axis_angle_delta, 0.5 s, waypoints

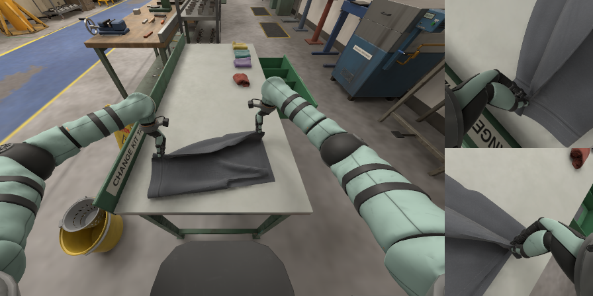R 608 -164 269, -51 0 -86, 86 0 -51, 0, tips 11 35 104, 18 41 105, 4 41 105. L 482 248 261, -72 0 -70, -70 0 72, 0, tips 13 -30 105, 18 -41 105, 3 -42 105. Base. Head 0 45. Camera 139 1 749, 61 0 -79, 0 -100 0

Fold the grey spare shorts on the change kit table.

right position: 0.3 0.0 -0.3; rotation: -0.01 -1.00 -0.06 0.8; thumb: 0.7 3.7 -2.4; index: -0.5 -2.7 -1.7; middle: 0.1 -1.3 -0.8
left position: 0.1 0.0 -0.1; rotation: 0.54 -0.32 -0.78 0.1; thumb: 0.6 -4.1 -2.5; index: -0.4 2.7 -1.7; middle: 0.2 1.4 -0.8
base: 0.0 0.0 0.0
